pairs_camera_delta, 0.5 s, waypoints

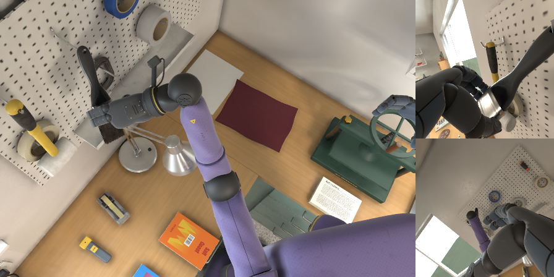R 414 -26 778, -77 55 -33, -63 -74 22, 83, tips 17 -11 104, 26 92 107, 7 92 107. L -231 -60 813, -63 8 77, 68 -42 60, 44, tips 16 -9 106, 26 -69 106, 7 -69 106. Camera 2372, 10 -38 -92

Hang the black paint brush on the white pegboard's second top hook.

R: position x=+0 y=+0 z=+0 | L: position x=-18 y=-10 z=+30 rotation rx=+11.1 ry=-9.8 rz=+2.6 grip=-15 thumb thumb_x=+4 thumb_y=-36 thumb_z=-10 index index_x=+0 index_y=+25 index_z=-8 middle middle_x=+0 middle_y=+14 middle_z=-3
